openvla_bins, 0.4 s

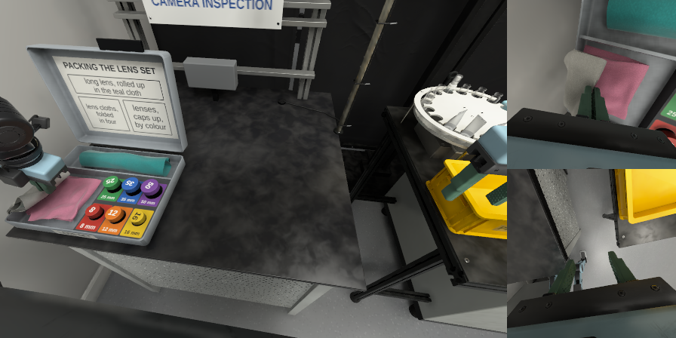R 366 42 348, 0 65 76, 99 10 -8, 61. L -491 43 497, -34 57 75, 93 32 18, 3. Base. Head 8 50. Camera 467, 0 -64 -77

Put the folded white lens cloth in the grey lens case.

128 128 128 128 128 128 141 142 132 129 128 124 131 14 128 128 128 128 128
